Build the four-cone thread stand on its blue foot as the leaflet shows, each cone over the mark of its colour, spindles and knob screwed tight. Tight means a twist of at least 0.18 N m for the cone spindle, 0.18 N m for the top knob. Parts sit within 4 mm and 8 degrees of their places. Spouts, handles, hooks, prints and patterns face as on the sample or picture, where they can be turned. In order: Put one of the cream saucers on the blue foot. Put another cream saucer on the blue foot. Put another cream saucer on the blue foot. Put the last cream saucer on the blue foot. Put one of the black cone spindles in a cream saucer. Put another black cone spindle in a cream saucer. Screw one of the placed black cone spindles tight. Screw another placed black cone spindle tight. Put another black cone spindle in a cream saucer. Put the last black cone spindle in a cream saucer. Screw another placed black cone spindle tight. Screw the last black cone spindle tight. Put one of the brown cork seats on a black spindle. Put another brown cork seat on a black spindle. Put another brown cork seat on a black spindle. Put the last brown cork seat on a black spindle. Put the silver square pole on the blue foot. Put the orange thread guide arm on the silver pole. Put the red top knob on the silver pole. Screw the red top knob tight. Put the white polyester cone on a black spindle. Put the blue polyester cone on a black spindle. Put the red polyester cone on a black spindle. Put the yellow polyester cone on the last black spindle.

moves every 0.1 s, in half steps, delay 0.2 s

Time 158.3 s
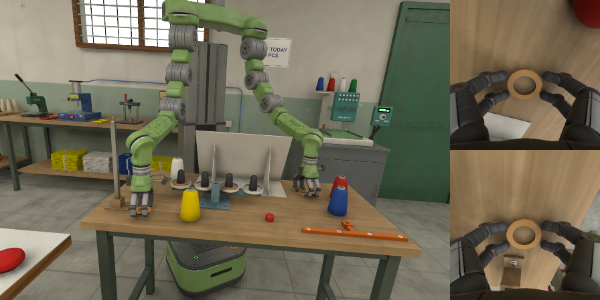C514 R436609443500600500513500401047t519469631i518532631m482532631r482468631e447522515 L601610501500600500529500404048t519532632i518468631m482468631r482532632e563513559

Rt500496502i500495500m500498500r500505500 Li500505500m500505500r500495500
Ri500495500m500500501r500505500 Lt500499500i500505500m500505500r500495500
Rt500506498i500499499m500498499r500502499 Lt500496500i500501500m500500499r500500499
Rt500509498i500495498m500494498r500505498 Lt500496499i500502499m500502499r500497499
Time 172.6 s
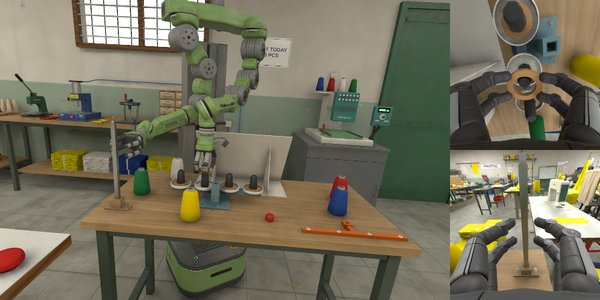C514 R412557459495513401400500505030t518477646i518523647m482523647r482477647e472518562 L488580478501600500478500403040t518528631i518472631m482472631r482527631e518504548

Li498506498m498507498r498495498
Li498506498m498507498r498495498
Li498506498m498507498r498495498
Li498506498m498507498r498495498
Li498506498m498507498r498495498
Li498506498m498507498r498495499
Li498506498m498507498r498495499
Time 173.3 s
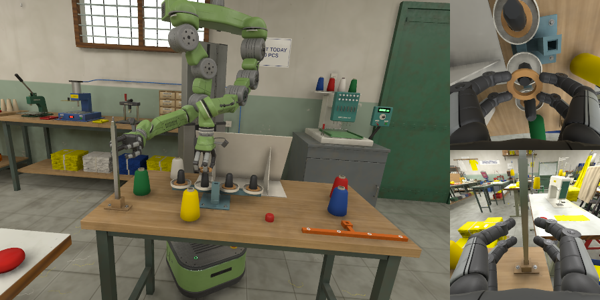C514 R412557458495514401400500505030t518477646i518523647m482523647r482477647e472517562 L488580479501600500478500403040t518528631i518472631m482472631r482527631e518505549

R503498505 L501500502i498506498m498507498r498495499
L503500503i498506498m498507498r498495498
Li498506498m498507498r498495498
Li498506498m498507498r498495498
R501498502 Li498506498m498507498r498495498
Li498506498m498507498r498495498
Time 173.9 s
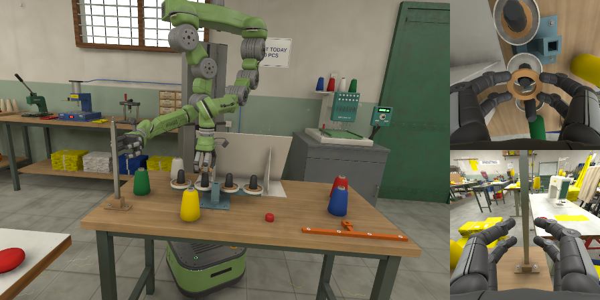C514 R412557459495514401400500505030t518477646i518523647m482523647r482477647e472517562 L488580479501600500478500403040t518528631i518472631m482472631r482527631e518505549

R500498498 Li498506498m498507498r498495498
R501496490 Li498506498m498507498r498495499
R499496479 Li498506498m498507498r498495499
R499498471 Li498506498m498507498r498495499
R498498467 Li498506498m498507498r498495498
R498496468 Li498506498m498507498r498495498
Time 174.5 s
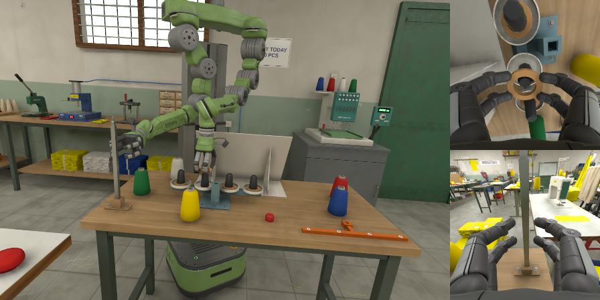C514 R412557455495514401400500505030t518477646i518523647m482523647r482477647e469518562 L488580479501600500478500403040t518528631i518472631m482472631r482527631e518505549

R498496475 Li498506498m498507498r498495498
R500498485 Li498506498m498507498r498495498
R502498492 Li498506498m498507498r498495498
Li498506498m498507498r498495498
